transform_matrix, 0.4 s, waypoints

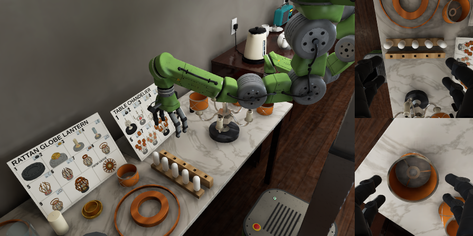R 368 -301 88, 0 0 -100, 70 71 0, 100, tips 19 -59 147, 18 58 147, -18 58 147, -18 -58 147. L 442 448 327, 0 0 -100, 100 -5 0, 100, tips 18 58 147, 18 -58 147, -18 -58 147, -18 58 147. Base. Camera -121 986 923, 56 -58 -58, -76 -65 -8
right matrix: -0.713 0.702 -0.002 0.368 0.702 0.713 -0.003 -0.301 0.000 -0.003 -1.000 0.088; gripper: 0.100; thumb: 0.019 -0.059 0.147; index: 0.018 0.058 0.147; middle: -0.018 0.058 0.147; ring: -0.018 -0.058 0.147
left matrix: 0.049 0.999 0.004 0.442 0.999 -0.049 0.000 0.448 0.001 0.004 -1.000 0.327; gripper: 0.100; thumb: 0.018 0.058 0.147; index: 0.018 -0.058 0.147; middle: -0.018 -0.058 0.147; ring: -0.018 0.058 0.147
base: 0.000 0.000 0.000

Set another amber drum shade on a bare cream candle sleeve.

right matrix: -0.713 0.701 0.004 0.364 0.701 0.713 0.006 -0.300 0.001 0.006 -1.000 0.052; gripper: 0.101; ring: -0.018 -0.059 0.147
left matrix: 0.049 0.999 0.005 0.442 0.999 -0.049 0.000 0.448 0.001 0.005 -1.000 0.327; gripper: 0.101; index: 0.018 -0.058 0.146; ring: -0.018 0.058 0.146
